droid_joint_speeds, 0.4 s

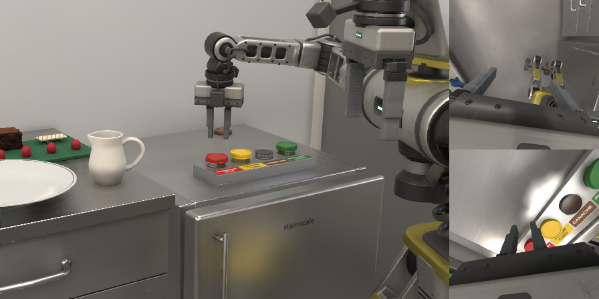R joints 69 97 -62 109 -89 97 -59, 314 -489 87, -2 -6 -100, -95 32 0, 26. L joints 12 132 22 113 -37 100 -148, 271 299 310, 0 0 -100, 0 -100 0, 110. Torso joints 346. Base. Camera 631 1137 516, -19 -94 -27, -98 19 3

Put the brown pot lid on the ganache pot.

[0.06, 0.18, -0.23, -0.50, -0.23, -0.14, -0.77, 0.76, 0.00, 0.00, 0.00, 0.00, 0.00, 0.00, 0.00, 0.00, -0.001, 0.000, 0.000, 0.000]
